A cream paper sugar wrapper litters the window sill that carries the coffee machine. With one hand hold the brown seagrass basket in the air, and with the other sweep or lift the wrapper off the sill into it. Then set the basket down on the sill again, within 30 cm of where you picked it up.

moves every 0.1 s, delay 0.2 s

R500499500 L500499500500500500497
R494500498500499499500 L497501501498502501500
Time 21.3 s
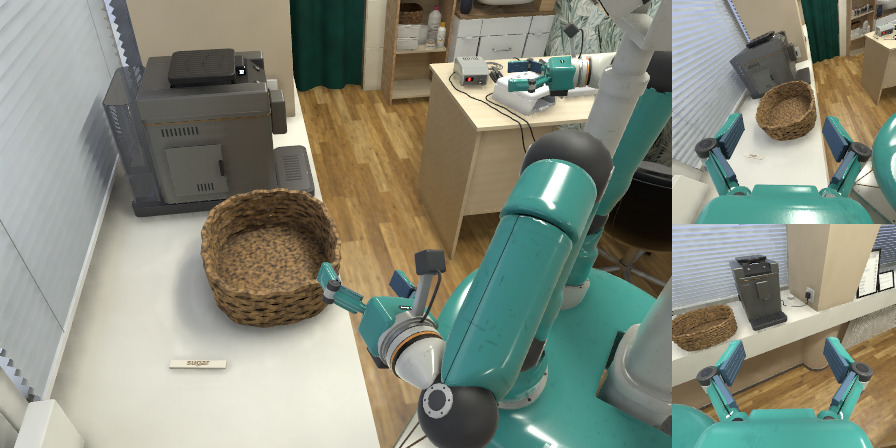C541 R595620511404517524525502597096e629581435 L508620358465518592589538526096e563580360

R484502494500499498495 L491505502494504503493
R474504490499498496500 L486508503490506505500
R468504487499497495496 L482510504488508507497
R465505487499497495500 L481512505486508507500
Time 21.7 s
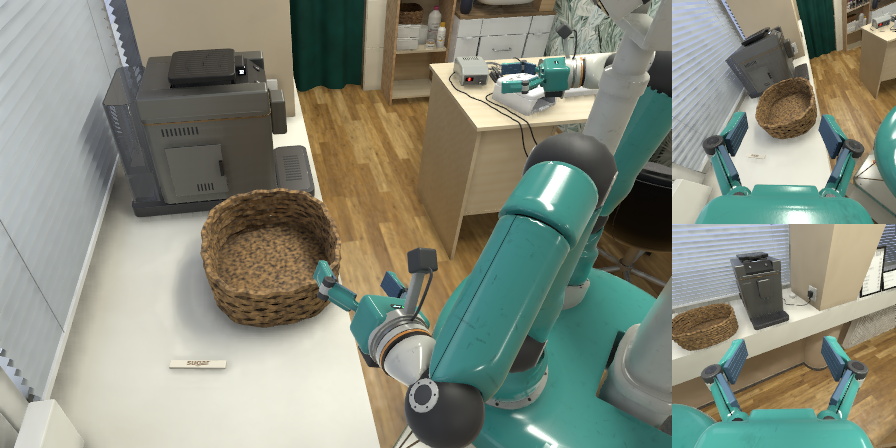C541 R588621509405520522523502597091e635582431 L504622359469524592588544518089e564580357

R462507486499497495497 L480512506485508507496
R461507485499497494500 L479512505485509508500
R460507485499497494496 L478513505485509508496
R460506485499497494500 L479513505485509508500
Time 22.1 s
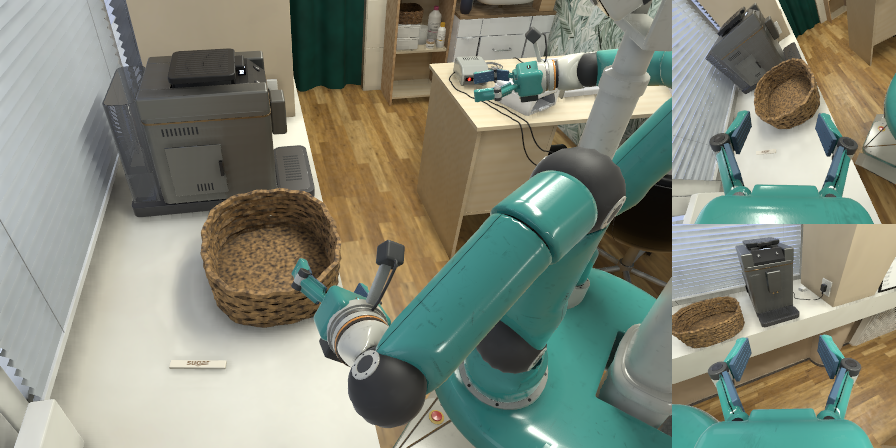C541 R572624503406528517518502598084e656587431 L496628361478541589584555495081e563581351

R459507485499496494497 L479513505485509508496
R459507486500496494500 L479513505485509508500
R459507485499497494497 L478514505485509507496
R460507485499497495500 L479514504485509507500
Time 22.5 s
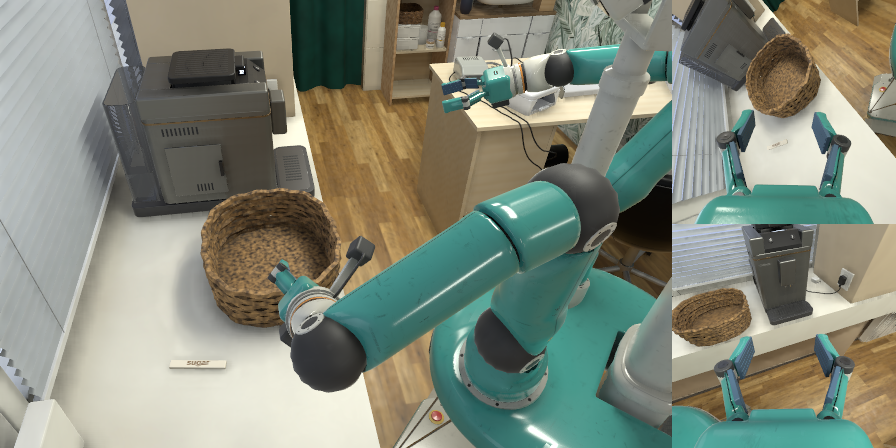C541 R555628497408537511512502599077e665589449 L486634363485558580575560471073e559583346

R460507485499496495497 L479513504486509508496
R460507485499496494500 L479513504486509508500
R459507485499496494497 L479513505485508508496
R459507485499496495500 L479513504485508508500
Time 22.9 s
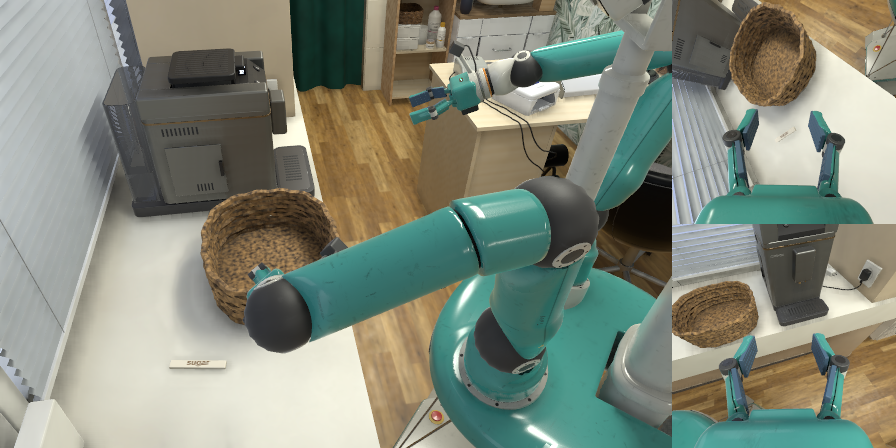C541 R538631491411545506508502600071e655587464 L477640365488572568562559448065e553585343

R460508485499496495496 L480513504485509508496
R460508485499497495500 L480514504485509508500
R459508484499497494497 L480514504486509508496
R460508484499496494500 L480514504486509507500
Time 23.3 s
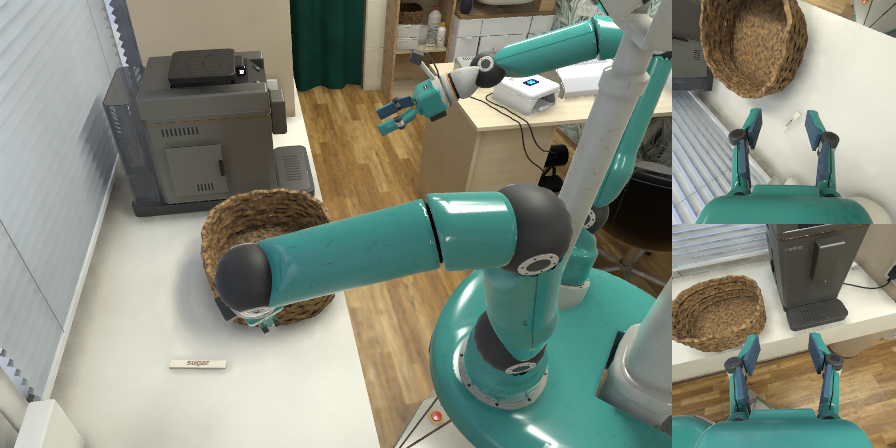C541 R520636485415552500502503600063e638584472 L468647367487585552547551428057e547586343

R460509485499496495497 L480514504485509507496
R461510485499496495500 L480514504485509508500
R461511485499496495500 L481515504485510508500
R461511485499497495500 L481515503486510508500
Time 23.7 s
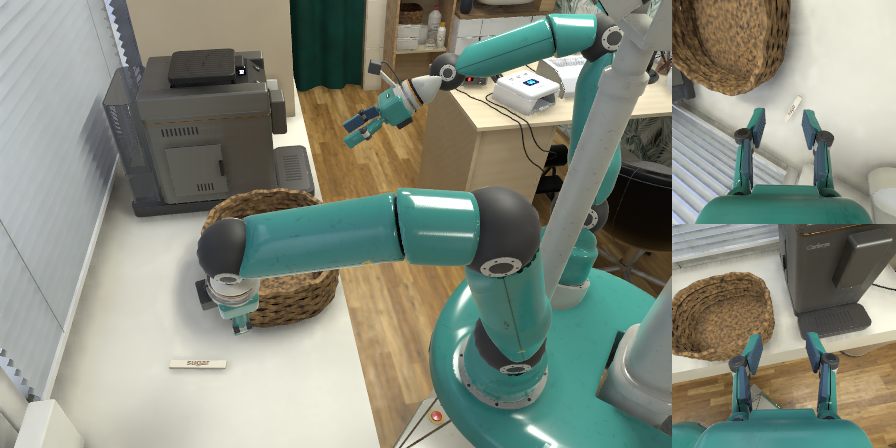C541 R503640478420560495497505600057e618585475 L459653369484593534531538413048e540588344

R461512486499497494500 L481516503486509508500
R463513486499496495500 L482516503485509508500
R465514488499496495500 L482517504485509508497
R468514489499497496500 L484517503486509507500
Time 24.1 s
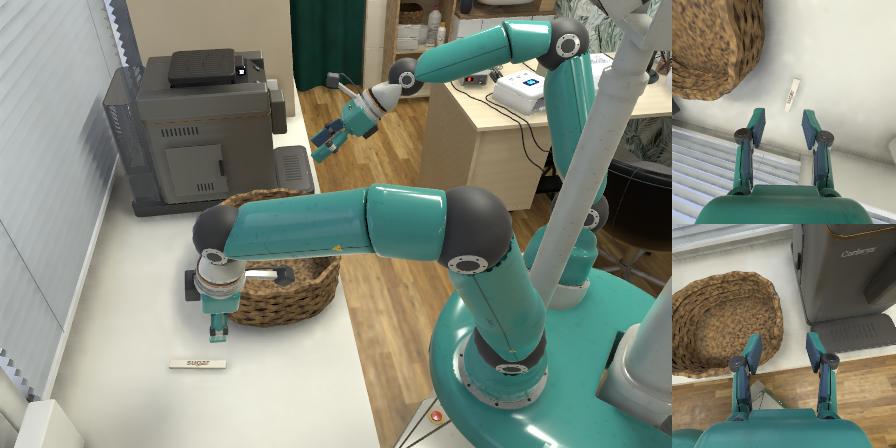C541 R488645473425566491493506600057e603588475 L452660370478596519517523404048e535590346

R472514490499498497500 L486516502487508507500
R478513492499498498500 L489515501490506506500
R485512494500499499500 L493515501494503503500
R491508497 L496511501498502501500
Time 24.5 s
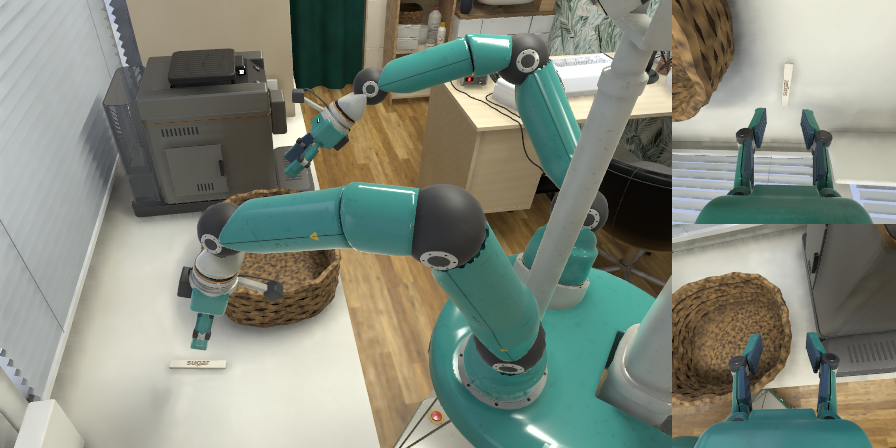C541 R474652468430570486489508599057e587594474 L445668372469595503502504400045e530592350

R496503498 L498506500
L500501499500500501500
R501499500
hold
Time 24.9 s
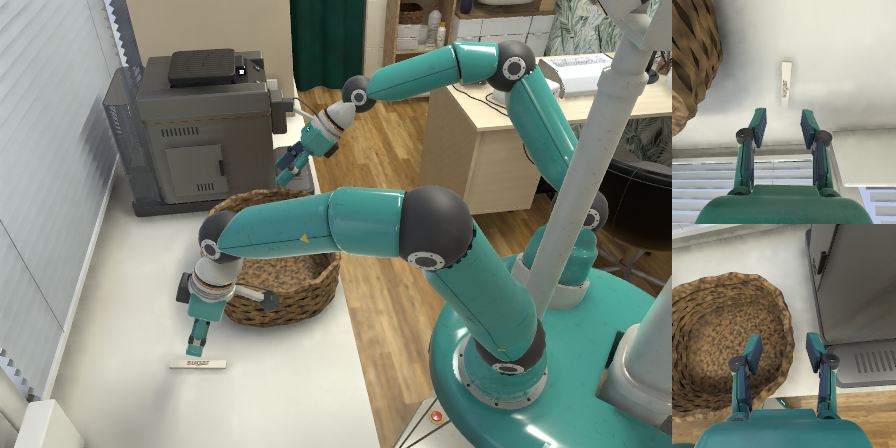C541 R471655467431571486489508599057e581598473 L443672372467595500500500400045e527593351

hold
hold
hold
R501498500
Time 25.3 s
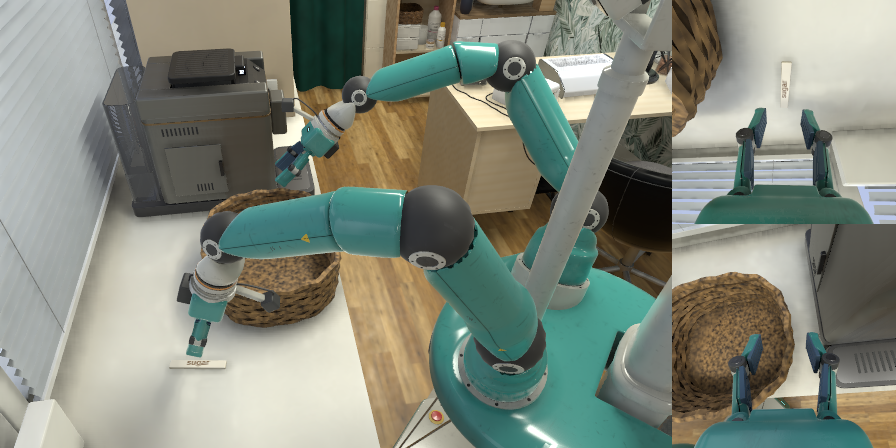C541 R470655467431571486489508599057e581598473 L443672372467594500500500400045e527593351

R502497500 L501497499
hold
R501498499 L501497500
hold
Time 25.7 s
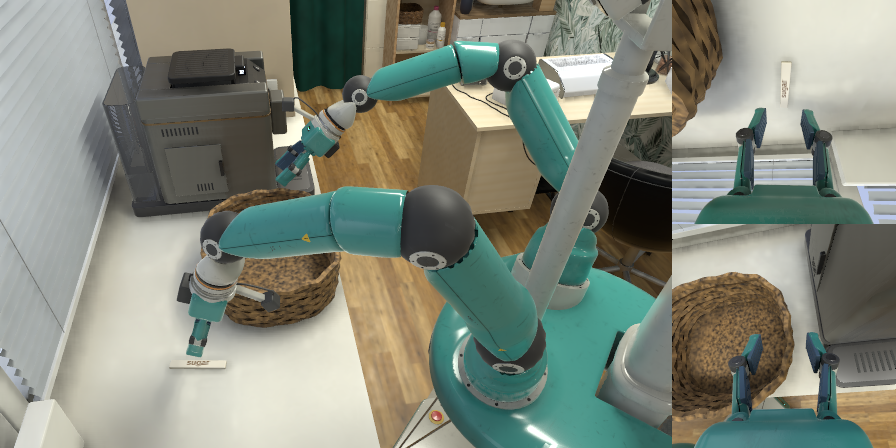C541 R471655467431571486489508599057e581597473 L443672372467594500500500400045e527593351

hold
R493506500500498500500
R486514500500497500493 L500500499
R483524499500497500500 L497507499
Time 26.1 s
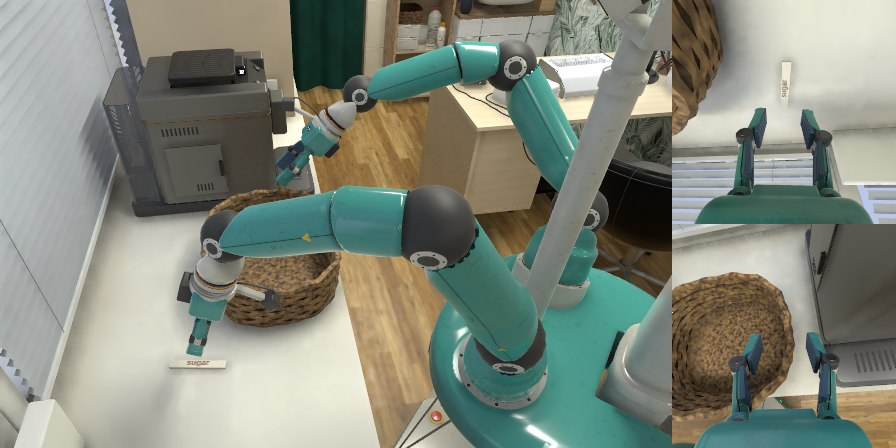C541 R470656467431571485488508599057e580598473 L443671372467594500500500400045e527593351

R485529498500497500485 L494515499
R490527497 L492521499500499500500
R494519498500499501460 L492524499500499500495
R498510499500500501460 L492524499
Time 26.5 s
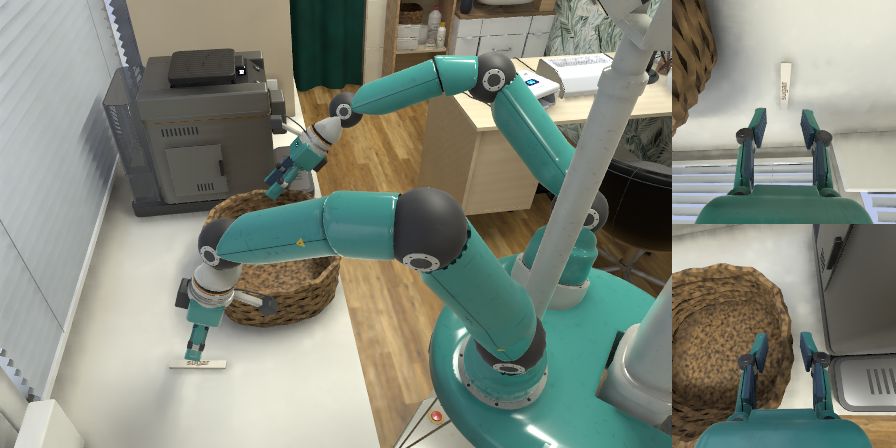C541 R463667466432571483484509598042e572605474 L441678372467594500501500400045e523595351

R500501500500500500464 L493522499500500500493
R501491500500501500500 L495516499
R500483501 L498510500500500500482
R498474503500501501500 L500504500
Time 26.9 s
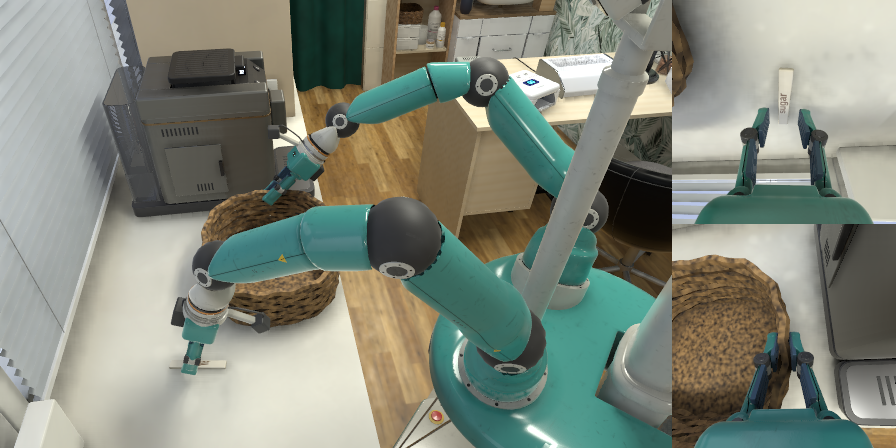C541 R463670466432571483484509598014e571606474 L438687372468595500501500400038e518599352

R496469505500502500500 L501501499500500500467
R493469507499503500500 L500499499
R491472508498503501500
R491479508498502501500
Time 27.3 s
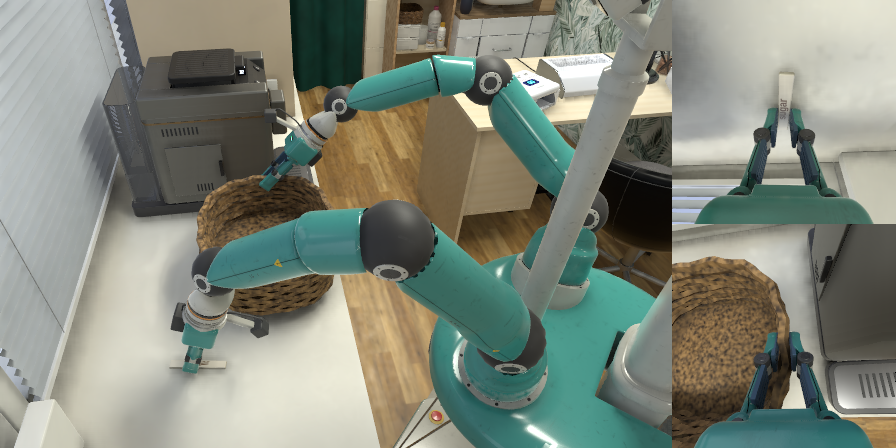C541 R461660468431571485486507599013e572605473 L437689372468595500501500400014e517599352

R492485507 L501499500
R496491504499501500500 L501500500
R499495501 L501498500
L501491500
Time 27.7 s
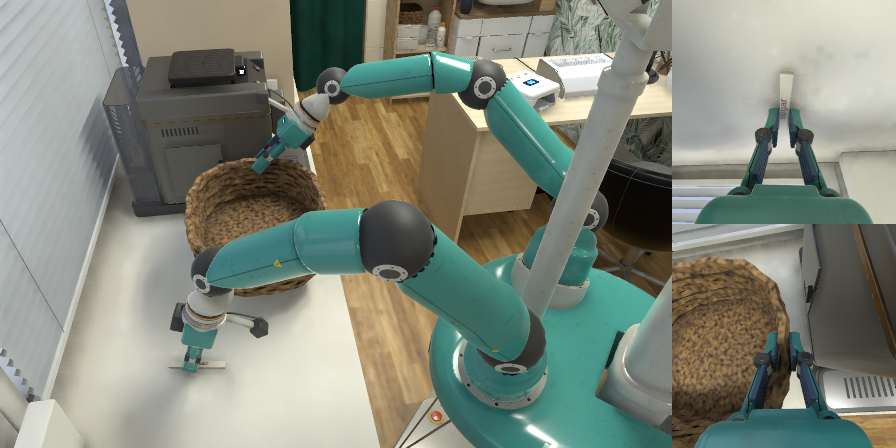C541 R457653472431571486488507599013e570607472 L437689372468595500501500400012e517600352

R501498499498500500500 L501481501
L502469504
L504463507
R502497500498500500500 L504465509
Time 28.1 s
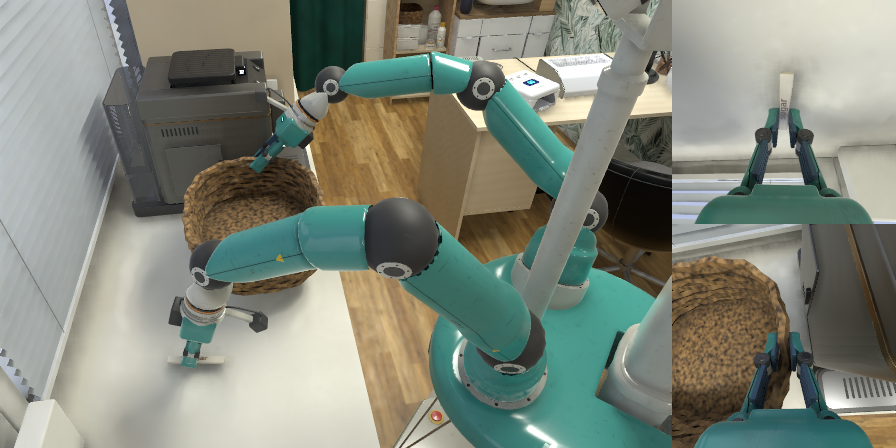C541 R457652472431571487489508599013e569607472 L438682372468595500501500400012e519597352

L504472509
L503484505500500500500
L501493501
hold
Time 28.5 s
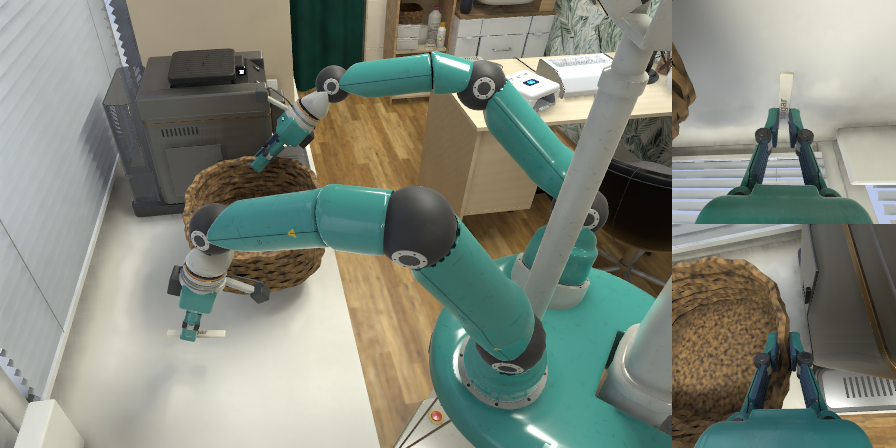C541 R457652472431571486489508599013e569607472 L439671376468595499501500400012e523595353

hold
L501485501
R501498499 L501470503
L502456507
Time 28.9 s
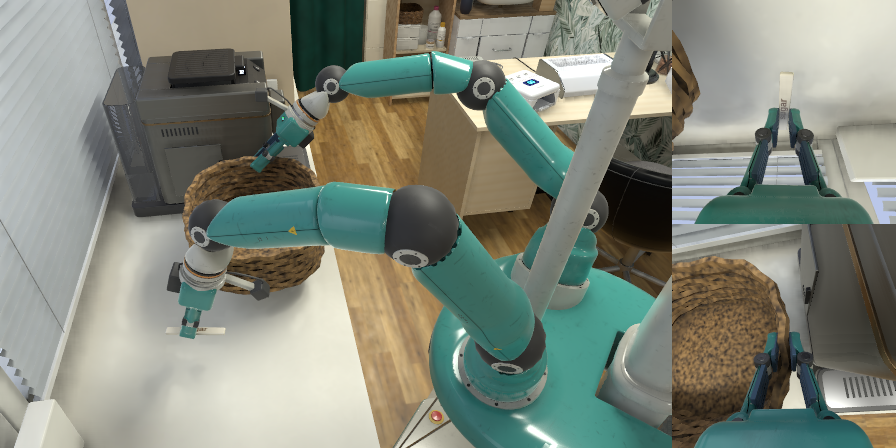C541 R457652472431571486489508599013e569607472 L439670376468595500501500400012e523595353

L503451511
L504449517
L505451524
L506458533
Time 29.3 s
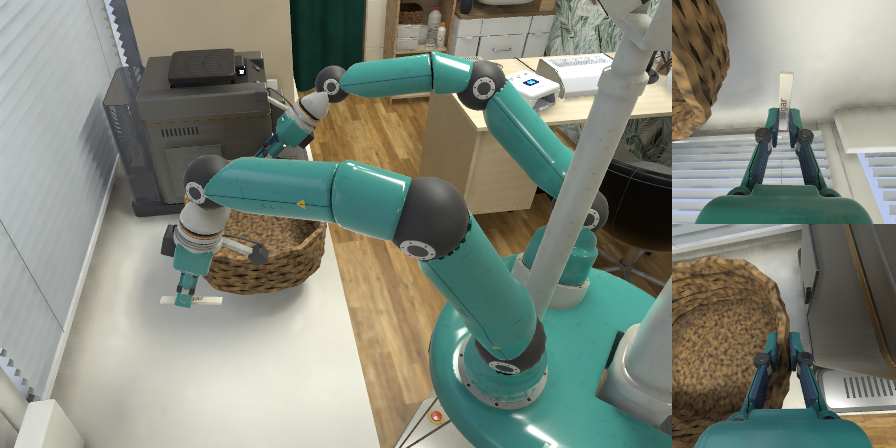C541 R457652472431571486489508599013e569607472 L439651380467595500501500400012e526593355

L507468542
L508480550
L509490553
L510497555
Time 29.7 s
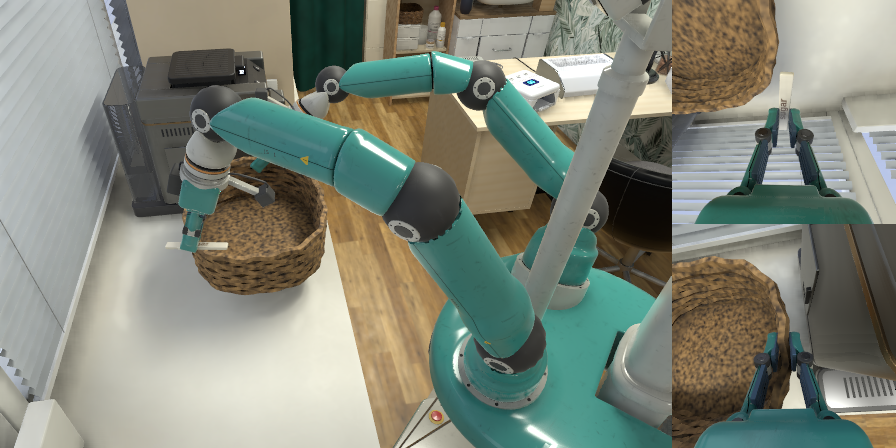C541 R457652472431571486489508599013e569607472 L443634398468595499501500400012e524593365

L510503554
L510513550
L508524545
L507536536
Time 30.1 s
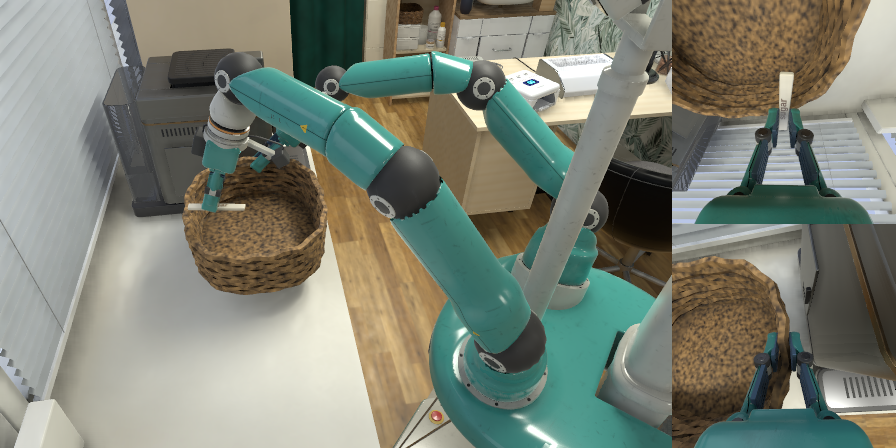C541 R457652472431571486489508599013e569607472 L447637421468595499501499400012e521596378

L505545526
L504546516
L503542509
L502534505
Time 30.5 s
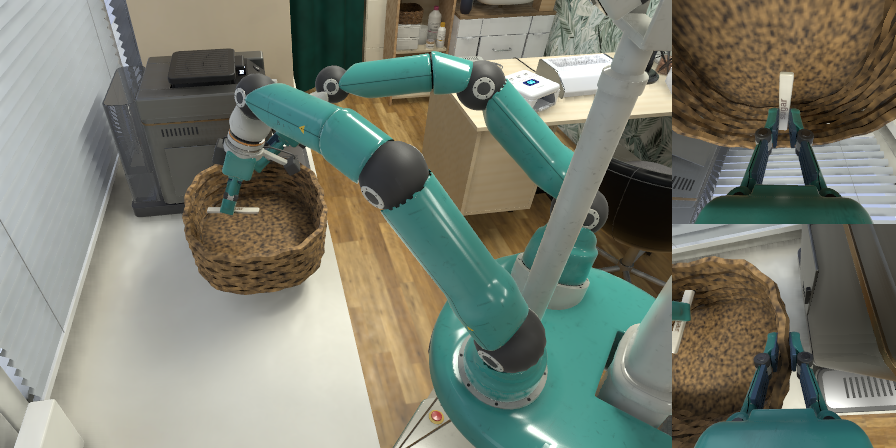C541 R457652472431571486489508599013e569607472 L448655434468595499501499400012e519599383

L502524502500500500522
L501511500
hold
hold
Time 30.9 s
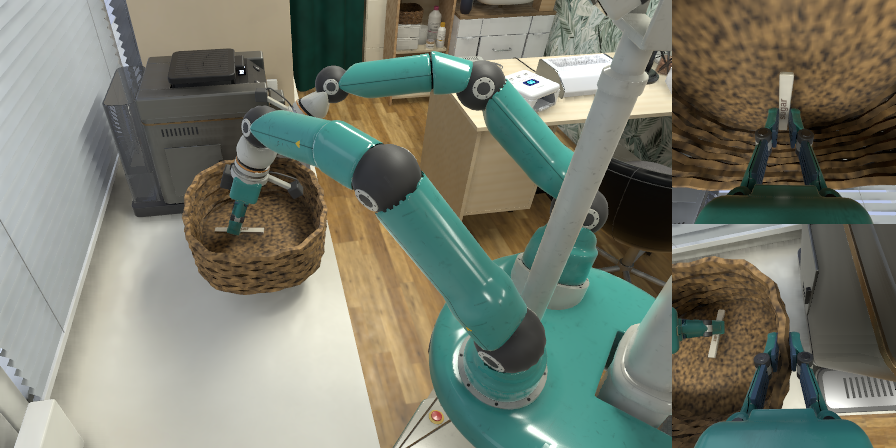C541 R457652472431571486489508599013e569607472 L449666435468595499501499400015e517600384

hold
hold
L501497499
L502486498
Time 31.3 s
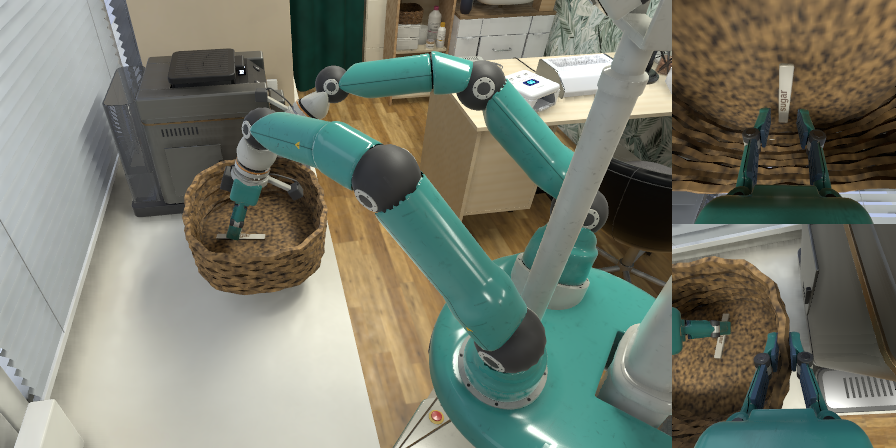C541 R457652472431571486489508599013e569607472 L449666435468595499501499400034e517600384

R502499499 L502472496
R505504495 L504460492
R509510492498499500500 L506455488500500500503
R512518489497498500500 L509454483
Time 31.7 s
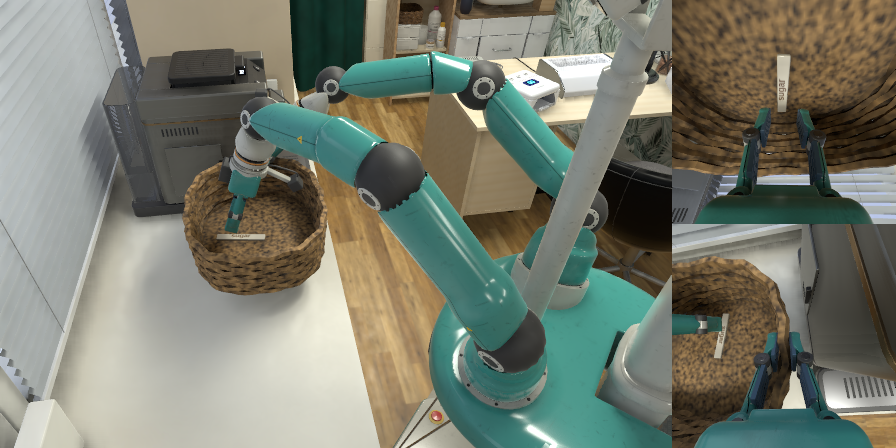C541 R458654471431571486489508599013e570607472 L449656433467595499501500400034e519598382

R512524489497498500500 L510455478500500500522
R509527491498498500500 L512458474
R506525494498498499500 L513462470500500500528
R504519497 L514468469
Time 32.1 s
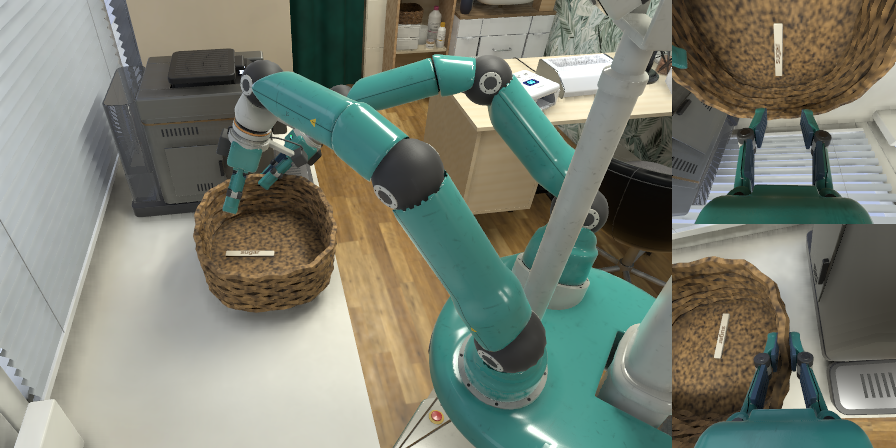C541 R462662467431570484487510599013e572605473 L453640426467594500501500400049e523595378

R503512499 L513475472
R502505499 L508485483
hold
hold
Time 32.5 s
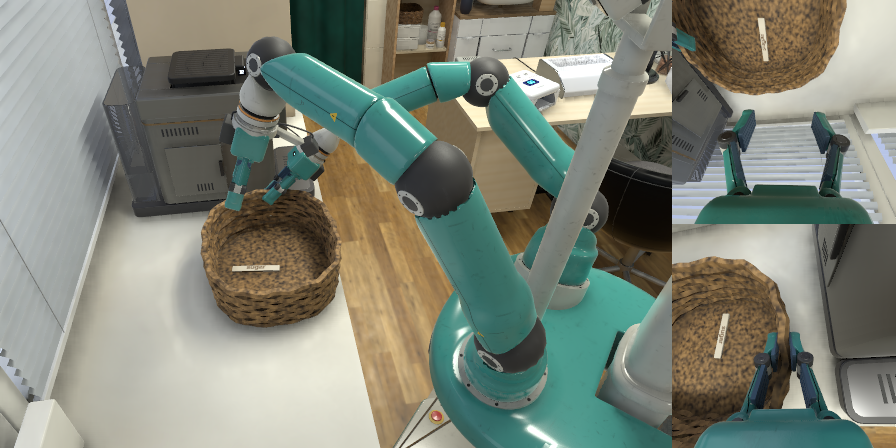C541 R463670466431571482485510598013e571606474 L458627414467594500501500400072e530589368

L500500500
hold
R500500499500500501527 L501498498500500500508
L504494493
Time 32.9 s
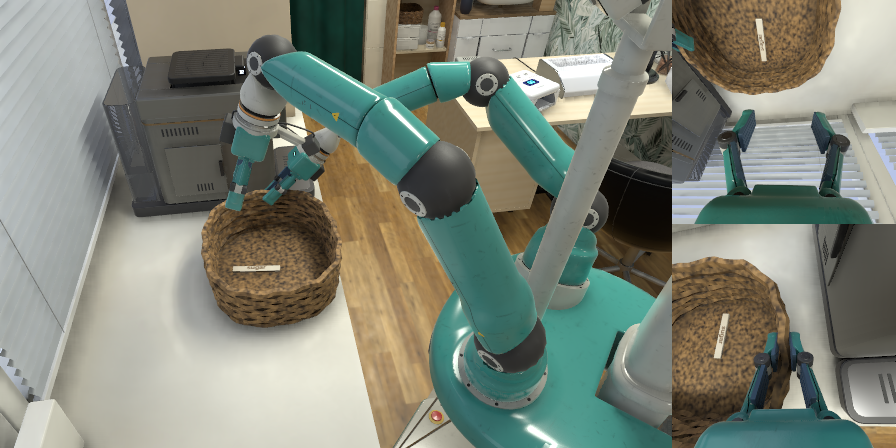C541 R463670466432571482485510598013e571606474 L458627414467595499501500400072e530589368

R501498500 L506491487
R505487501 L505492489
R509476501500500500525
R515467503
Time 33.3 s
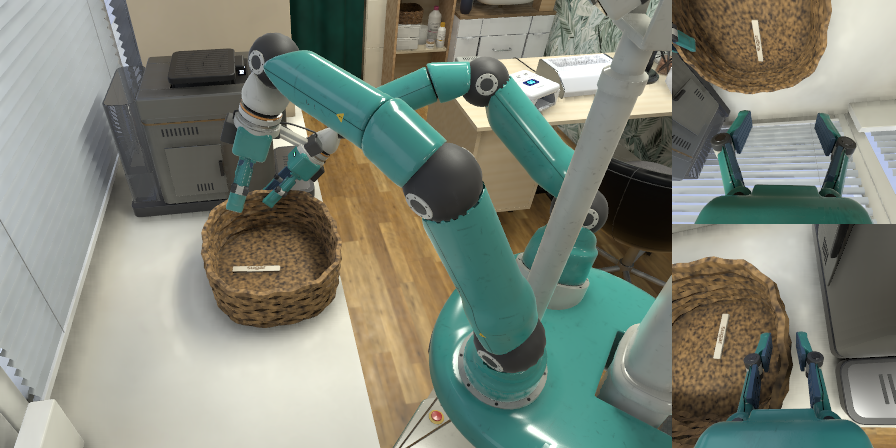C541 R463669467431570482485510598041e572605474 L460625410467595500501500400080e532588365

R519463505500500500532
R522463505
R522468505500500500527
R519476504
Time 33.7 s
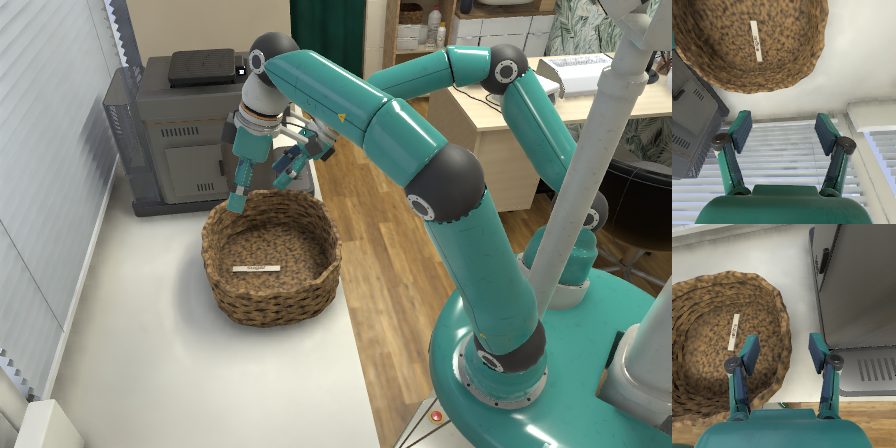C541 R471654469431570483485510598075e581598474 L460625410468595499501500400080e532588366

R515482503
R509490502
hold
hold
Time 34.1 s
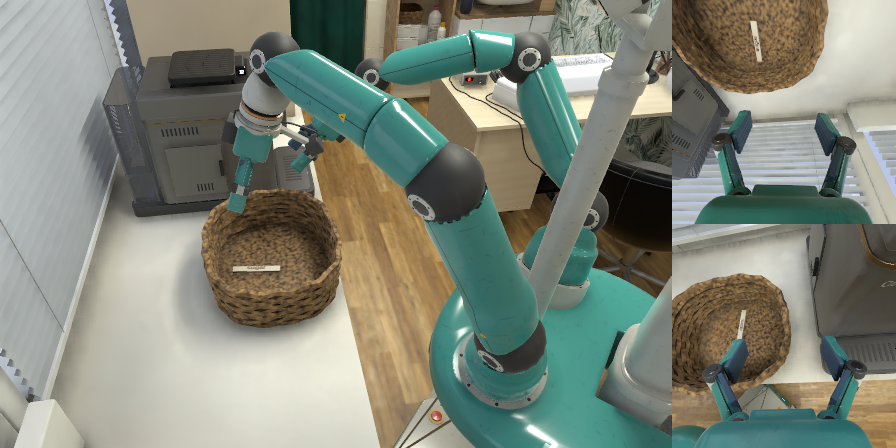C541 R477647470431570483485510598090e588594475 L460625410468595499501500400080e532588366

hold
hold
hold
hold
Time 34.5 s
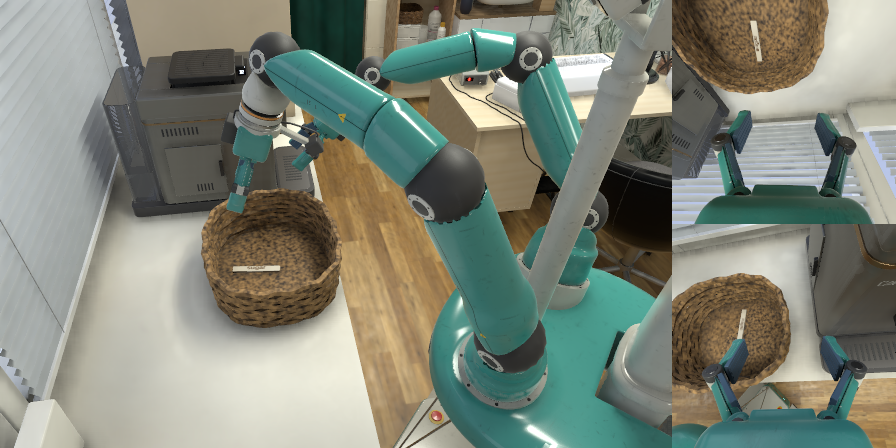C541 R477647470431570483485510598090e588594475 L460625410468595499501500400080e532588366

hold
hold
hold
hold
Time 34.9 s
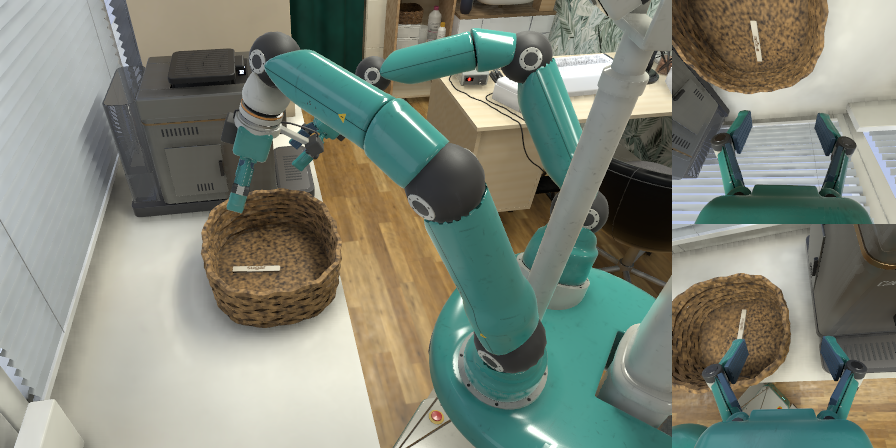C541 R477647470431570483485510598090e588594475 L460625410468595499501500400080e532588365

hold
hold
hold
hold
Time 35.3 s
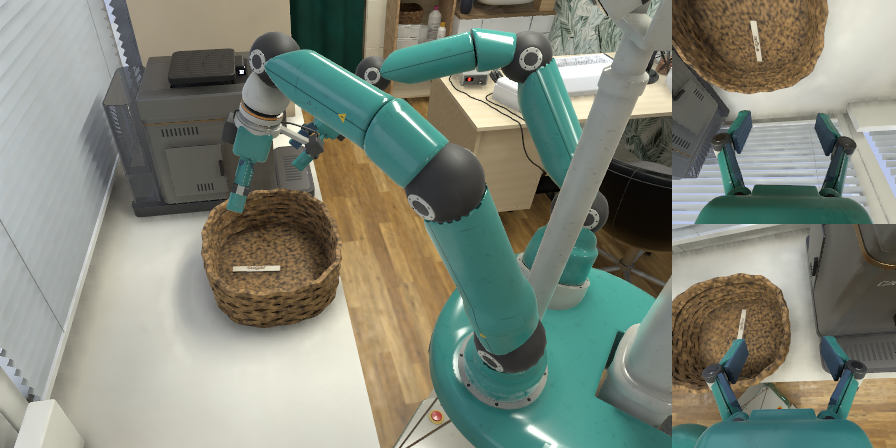C541 R477647470431570483485510598090e588594475 L460625410468595499501500400080e532588365

done
